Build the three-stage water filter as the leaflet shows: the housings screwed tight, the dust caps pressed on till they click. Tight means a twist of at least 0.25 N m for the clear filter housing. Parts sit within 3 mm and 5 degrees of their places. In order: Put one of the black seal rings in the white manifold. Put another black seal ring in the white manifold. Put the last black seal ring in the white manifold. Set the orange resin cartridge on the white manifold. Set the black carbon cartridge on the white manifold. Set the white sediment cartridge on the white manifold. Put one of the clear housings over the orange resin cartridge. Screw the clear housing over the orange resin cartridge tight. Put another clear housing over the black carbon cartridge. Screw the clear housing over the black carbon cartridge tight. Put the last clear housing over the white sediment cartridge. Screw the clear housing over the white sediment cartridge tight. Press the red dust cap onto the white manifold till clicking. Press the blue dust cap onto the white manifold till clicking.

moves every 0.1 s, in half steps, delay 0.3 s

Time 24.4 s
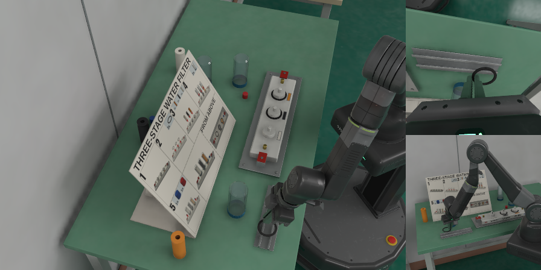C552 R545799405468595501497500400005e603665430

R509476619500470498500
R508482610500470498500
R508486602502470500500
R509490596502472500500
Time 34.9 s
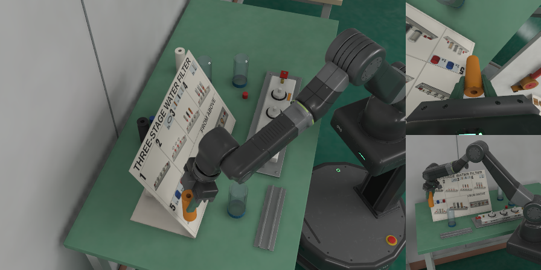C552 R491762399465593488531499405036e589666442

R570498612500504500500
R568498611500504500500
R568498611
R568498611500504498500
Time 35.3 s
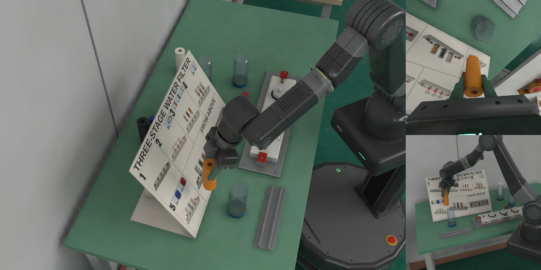C552 R505762424465593489529500404036e600654455

R569498614
R569498614502504500500
R568498611502504500500
R568498609500504498500
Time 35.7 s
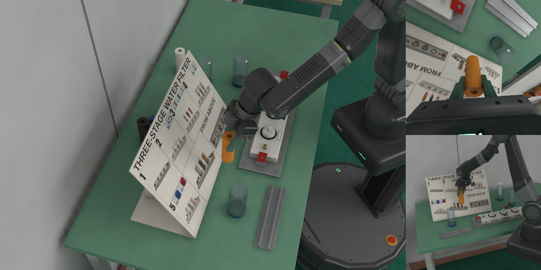C552 R519762448465593490526499403036e611647467

R568498611500504498500
R567500613502504500500
R568500611502504500500
R568498611
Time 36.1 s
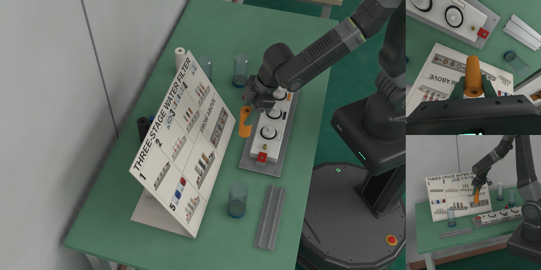C552 R534762472465593491524499403036e622642477

R568498611500504498500
R568498611
R568498611502504498500
R566504611
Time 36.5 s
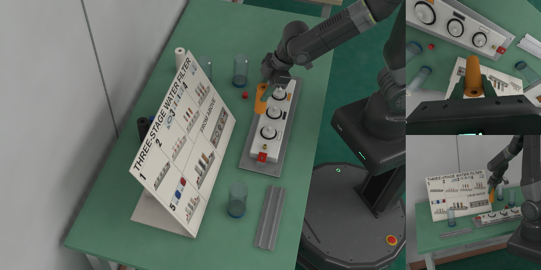C552 R548762496464593492522499402036e631640484

R558528599502502500500
R545550582500502500500
R528558549500502498500
R512550521
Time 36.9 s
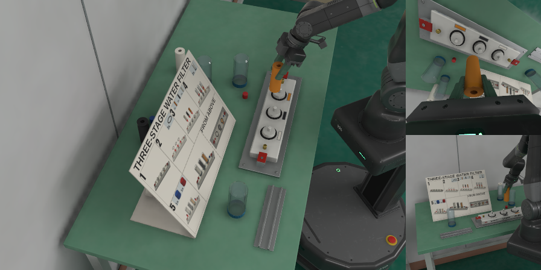C552 R562763519464593493519500402036e634639489

R503530505
hold
hold
hold
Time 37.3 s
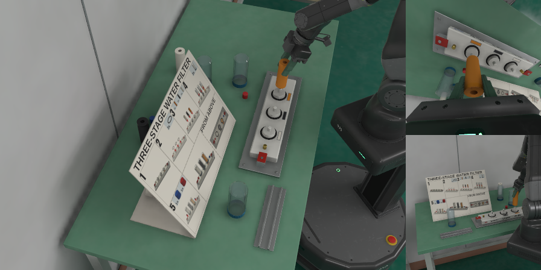C552 R567774528465593493518499402036e625642496

hold
hold
R499498496
hold
R501500496
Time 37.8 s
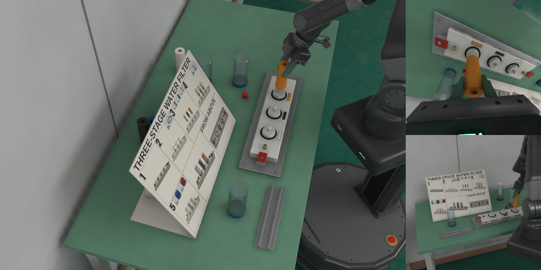C552 R567775528465593493518500402036e625642496

hold
hold
hold
R500502498
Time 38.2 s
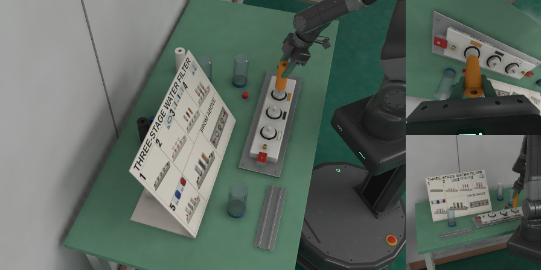C552 R567775528465593493518500402036e625642496

R502508498
R502510498502502502500
R502510498
R502510498
R500510500
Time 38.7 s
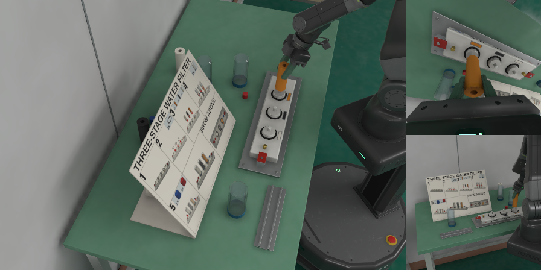C552 R567776528464593494518500402036e623642497

R500510500
R500510498
R500510498
R500510498
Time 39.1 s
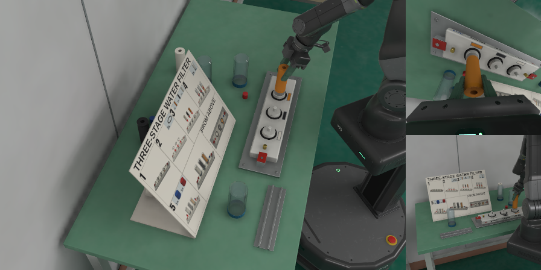C552 R567779528464593494517501402036e621643498

R500510498
R502508498
hold
hold
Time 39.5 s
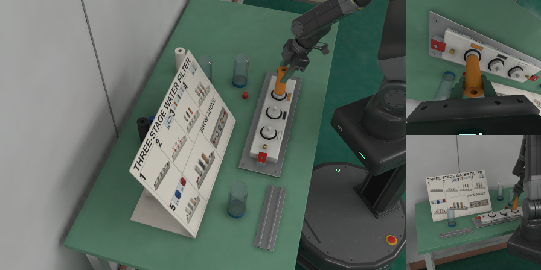C552 R567781528464593494518501402036e619644500

R500498498
hold
hold
hold
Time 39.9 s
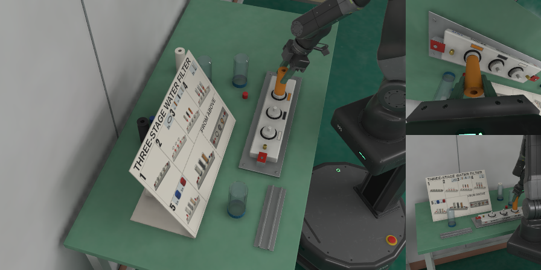C552 R567782528464593494517500402036e618644500

R502498498500500500514
R502500498
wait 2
R500498498
R500486498
